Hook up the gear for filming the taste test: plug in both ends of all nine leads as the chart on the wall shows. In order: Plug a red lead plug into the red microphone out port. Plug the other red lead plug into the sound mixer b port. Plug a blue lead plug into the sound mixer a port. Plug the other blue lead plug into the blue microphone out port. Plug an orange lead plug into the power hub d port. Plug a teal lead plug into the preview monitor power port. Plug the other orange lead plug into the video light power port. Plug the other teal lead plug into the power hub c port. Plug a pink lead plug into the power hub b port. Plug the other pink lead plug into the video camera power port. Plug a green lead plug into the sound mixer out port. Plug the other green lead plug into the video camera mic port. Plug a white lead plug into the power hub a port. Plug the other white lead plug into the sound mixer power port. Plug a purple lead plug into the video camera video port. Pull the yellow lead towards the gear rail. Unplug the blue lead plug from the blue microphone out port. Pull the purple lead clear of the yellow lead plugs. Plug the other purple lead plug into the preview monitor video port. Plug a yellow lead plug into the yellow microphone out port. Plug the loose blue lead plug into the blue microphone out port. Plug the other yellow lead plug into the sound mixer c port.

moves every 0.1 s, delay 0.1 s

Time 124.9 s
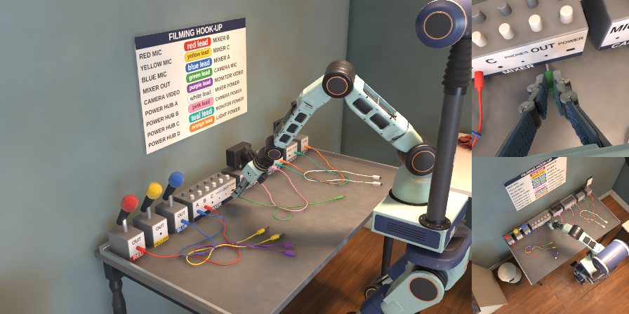C523 R496714660451579537561500579011e575593599

R498502502
hold
hold
hold
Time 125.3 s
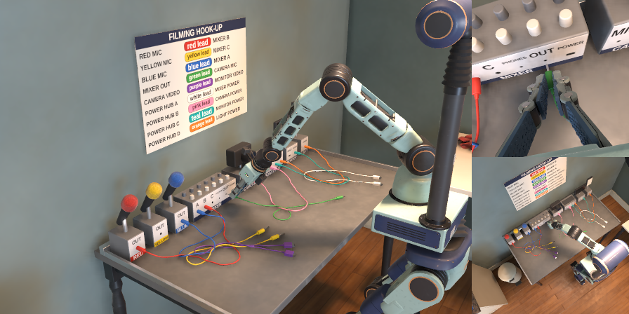C523 R495715660451579537561500579011e574593600

R498501500497500498500
R496501502495500496500
R496500504496499496500
R496499503
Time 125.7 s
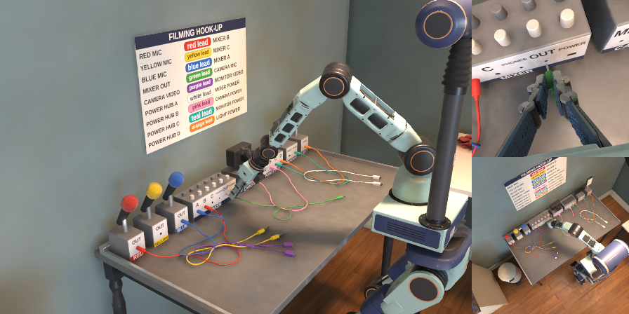C523 R494715661455583533561501580011e575593607

R496499503499500500500
R496500503
R495500503
R493500504
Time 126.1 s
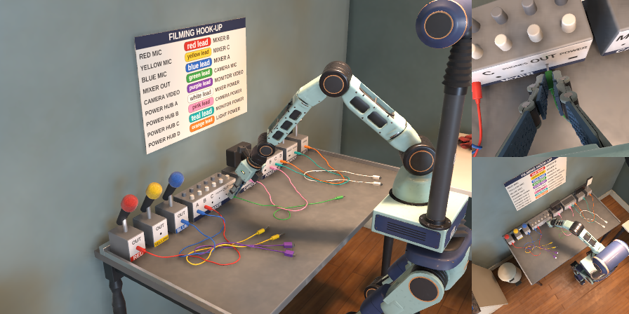C523 R493715662455583532561501580011e576593609

R492500506
R493500505
R493500504
R492500505
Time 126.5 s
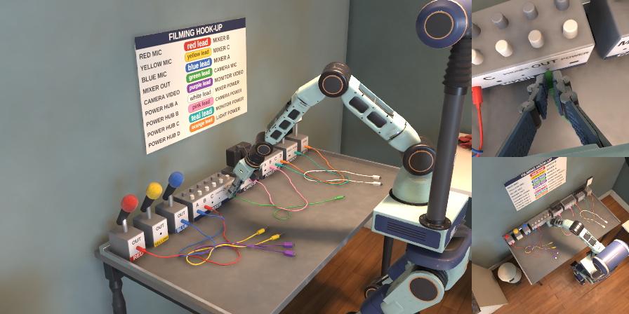C523 R491715663456584532561501579011e575594611

R491500506
R490500507
R491500507
R490499507
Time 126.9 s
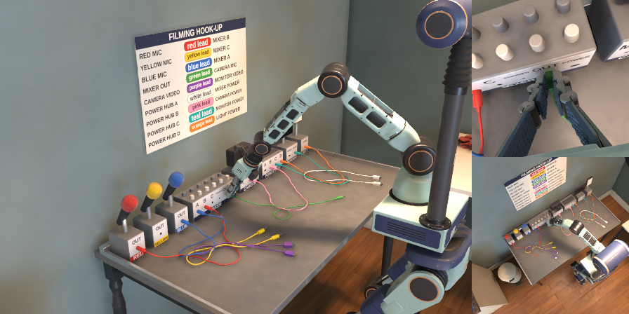C523 R490715664456584532561501580011e575595612

hold
R492500506
R494500504
R496500503
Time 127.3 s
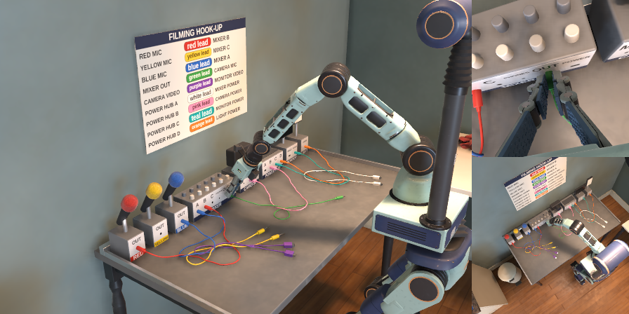C523 R490715664456584532561501580011e575594613

R497500501
R499500500
R500500499
hold
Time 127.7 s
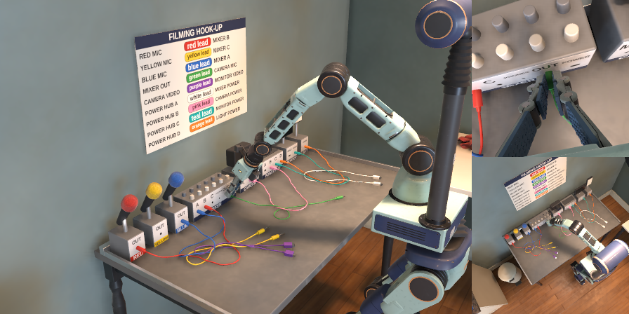C523 R490715664455583533561502580011e575594611

hold
R500500499500500500521
hold
R501500500
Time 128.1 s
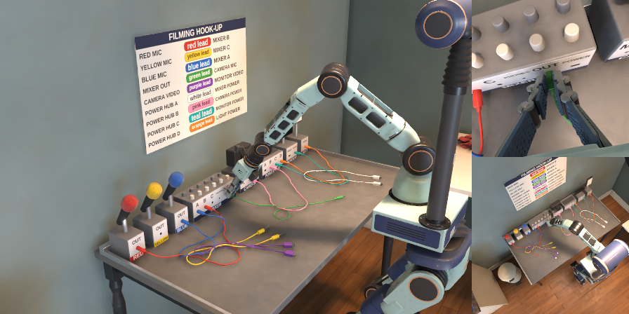C523 R490715663455583533561502580021e575594611

hold
hold
hold
R501498499
R503492499500501500500
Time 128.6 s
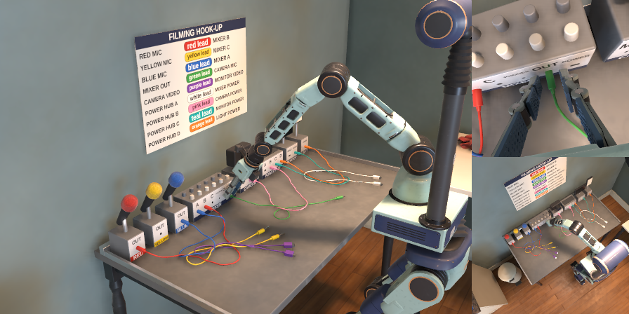C523 R490715664455583533561502580032e575594611

R510485498500504500500
R522479497500510500500
R532479497500516499500
R539485498500521499500
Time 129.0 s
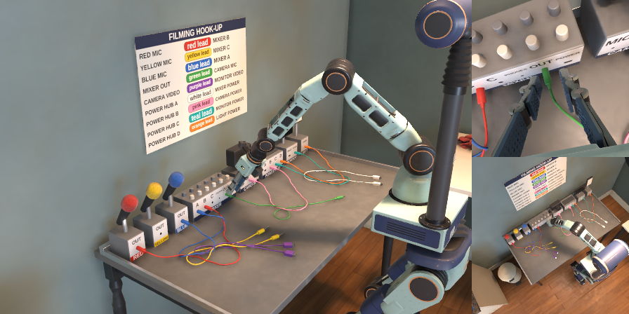C523 R497708663458583537568502573032e580588602

R543491500500525499500
R545495502500527499500
R545497502500527499500
R544499502500527499500
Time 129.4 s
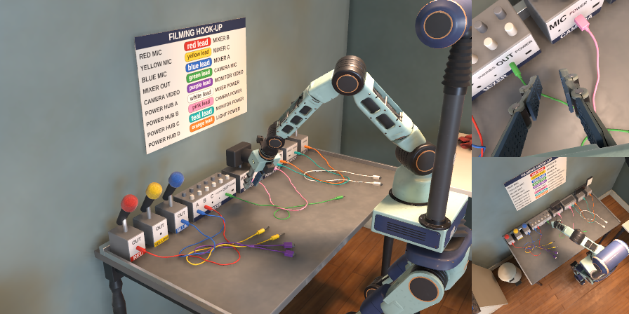C523 R516704662475584548590502544032e582586585

R545499502500527499500
R545500503500527499500
R544500503499527500500
R544500503499527500500
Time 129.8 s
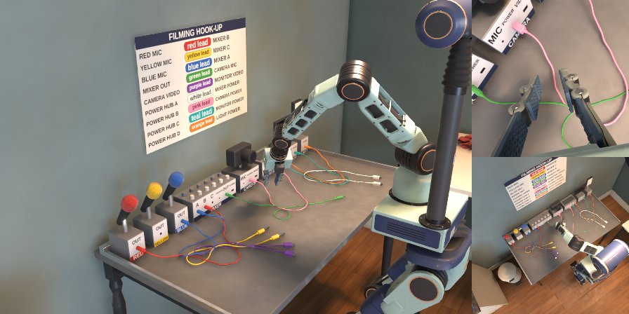C523 R535704663495585553600502506032e583588576

R544500503499526499500
R545501503499526499500
R545501504500526499500
R544501504500526500500
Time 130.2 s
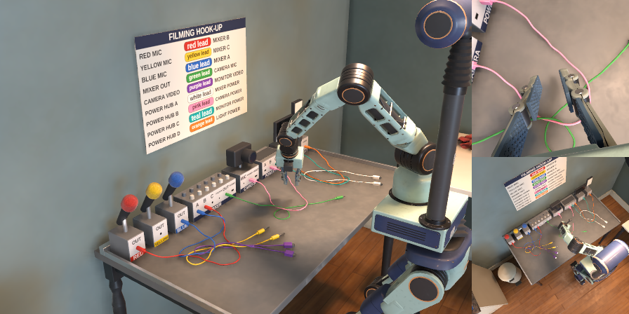C523 R555704664516586549594502467032e582589573

R543502503499526500500
R545503504499527500500
R545505505499526500500
R545507505499526500500
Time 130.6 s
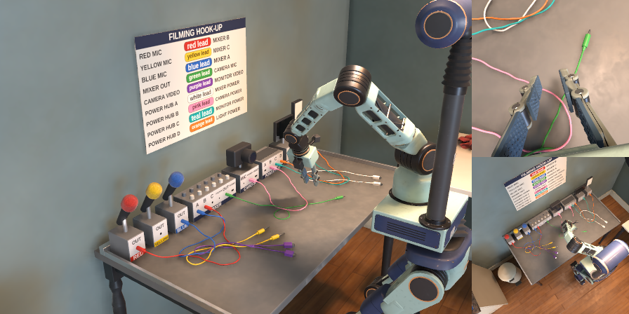C523 R574706666533586538574502433032e579591577

R544509504499525500500
R540511504499523500500
R533513503499519500500
R521513502500512500500
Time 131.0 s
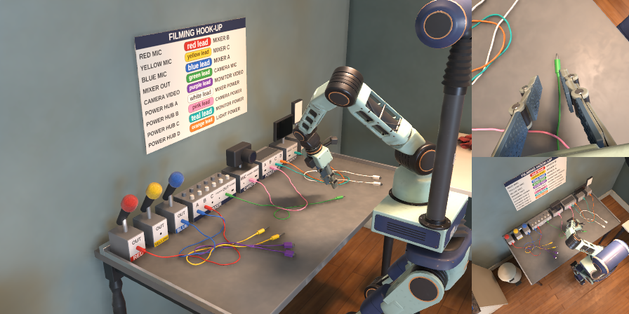C523 R592710667543587523546501411032e575594586

R510511501500506500500
hold
hold
hold
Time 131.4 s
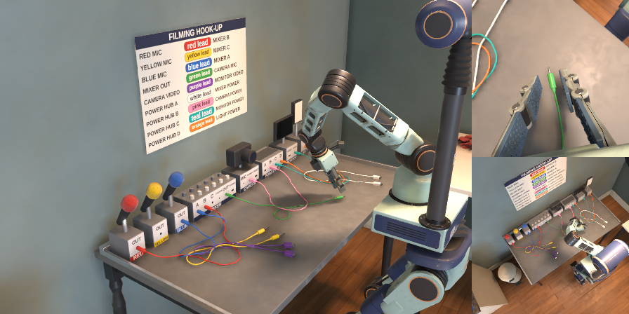C523 R596714668545587519538500407032e573595588

R500500500
R500502500
R499506500
R499511501500501499500
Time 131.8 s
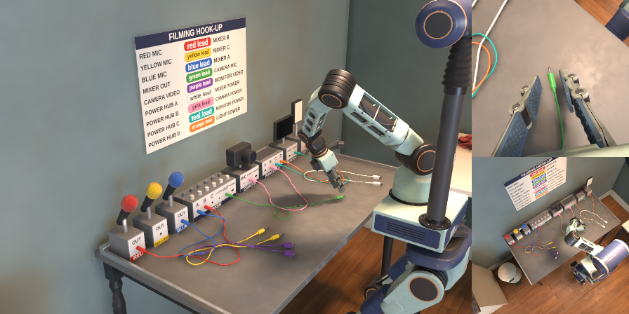C523 R596714668545587519538500408032e572596588

R499518501
R500521501
R501517501
R500511500
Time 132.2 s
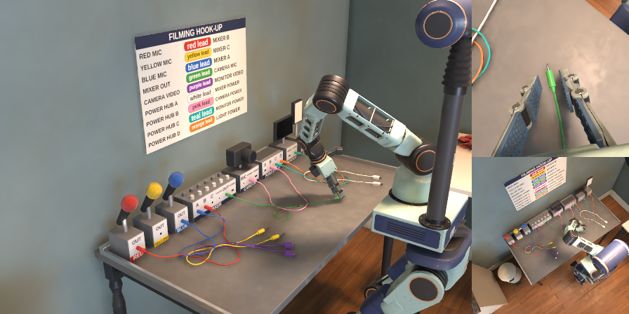C523 R596722668547587519537500407032e568601591

hold
hold
R501501500
R502502501
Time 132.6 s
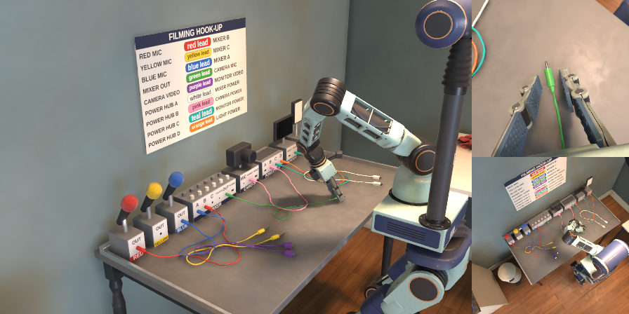C523 R596724668546587519537500407032e567602592

R503502501
R503502501500499500500
R503503501
hold
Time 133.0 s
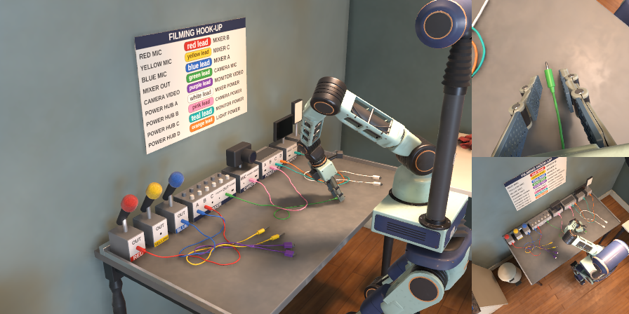C523 R596724668546587519538500408032e568602592

R503503501500500500500
hold
R502502500500500500490
R501501500500500500490
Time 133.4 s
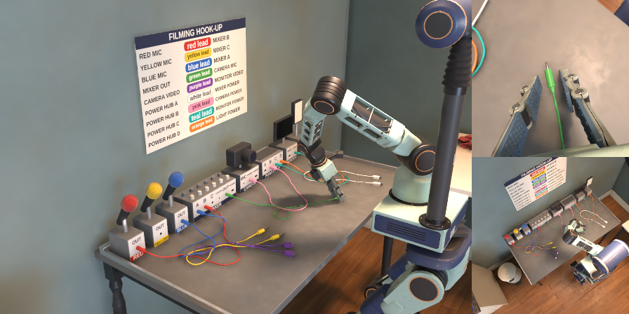C523 R596724668545587519538500408032e568601592

R499501500500500500490
R498500500500500500475
hold
R500500500
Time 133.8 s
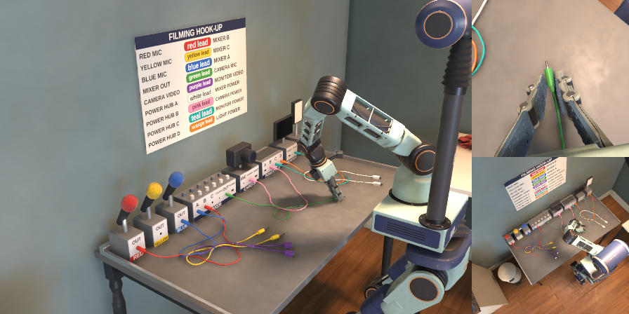C523 R596724668545587518538500408011e568601592

R500499500
R500493500
R497484500500498500500
R490474500500492500500
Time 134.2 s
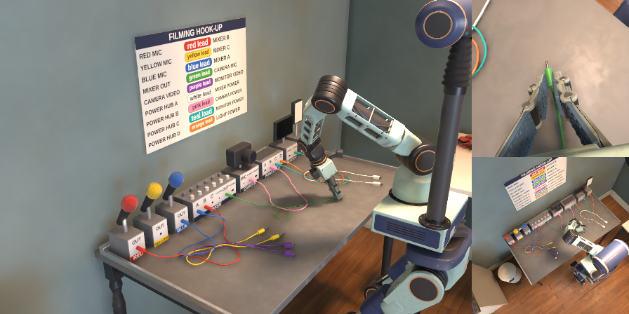C523 R595720668545587519539500408011e570599591

R481467501501485499500
R473469503501478499500
R467475504500474499500
R463482504500471500500
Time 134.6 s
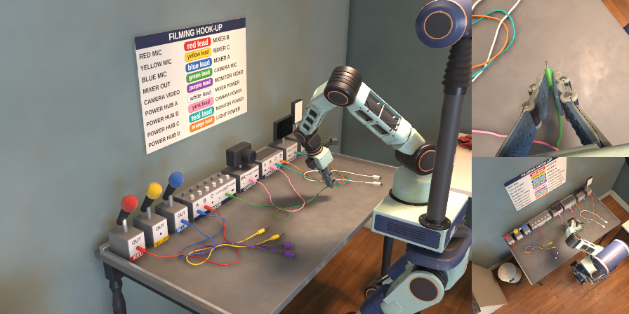C523 R585708669537587532565500424011e578590582

R461488504500471500500
R461492505501471500500
R461495505501470500500
R461497505500470500500
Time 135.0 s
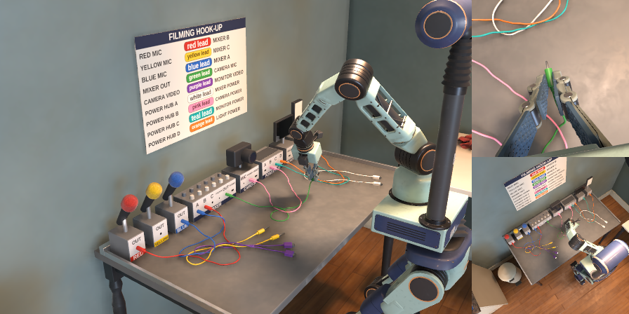C523 R568704671520587546591500459011e584586580

R461498506500470501500
R461499506500470501500
R461500506500470500500
R461501506500470500500
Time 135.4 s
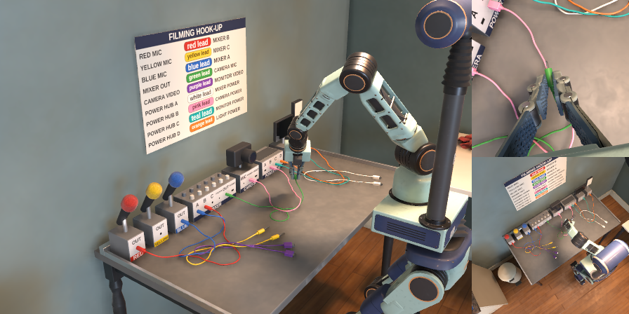C523 R551703674498587550600500503011e587582586

R461502506499470501500
R461504507499470501500
R462507507499470501500
R462512507499471500500
